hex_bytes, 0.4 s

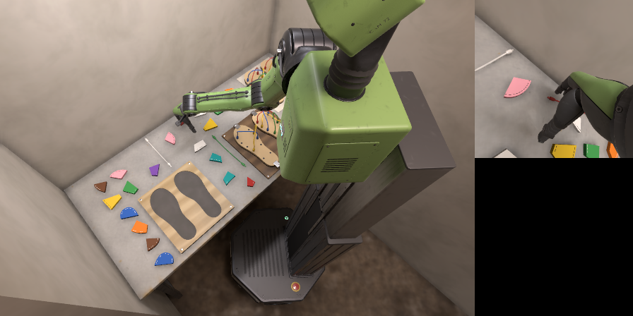R -217 1062 772, 14 99 -1, -70 11 70, 64, tips 15 -7 124, 15 99 126, 7 44 74, -10 40 66. Base. Camera 1105, 1 87 49, 100 -1 0

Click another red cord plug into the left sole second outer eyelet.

80483B8177C27FF7A18548008BD7BF801773802800800800800800800800800800
